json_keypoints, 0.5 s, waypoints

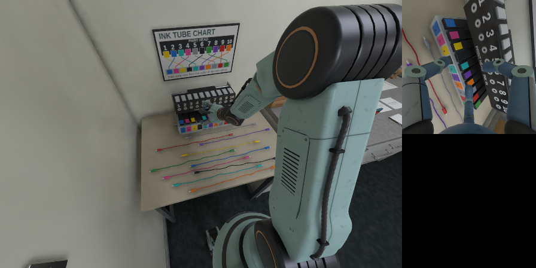R 570 25 1034, 73 26 -63, 58 -72 38, 63, tips 0 -48 147, 31 17 137, -31 17 137. Base. Head -14 52. Camera 42 191 1556, 60 -15 -78, -25 -97 0
{"arm": {"points": [481.6, -5.7, 1109.8, 545.5, 55.0, 1018.4, 593.9, -4.9, 1050.4], "thumb": [0.0, -48.4, 146.8], "index": [30.7, 17.4, 137.3], "middle": [-30.7, 17.5, 137.3]}, "base": [0.0, 0.0, 0.000], "head": [-0.251, 0.899]}

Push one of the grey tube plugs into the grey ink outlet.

{"arm": {"points": [516.6, 35.6, 1026.2, 550.9, 99.7, 927.3, 596.0, 80.1, 943.8], "thumb": [0.0, -25.6, 132.4], "index": [19.5, 10.7, 133.1], "middle": [-19.5, 10.7, 133.1]}, "base": [-0.2, 0.2, 0.000]}
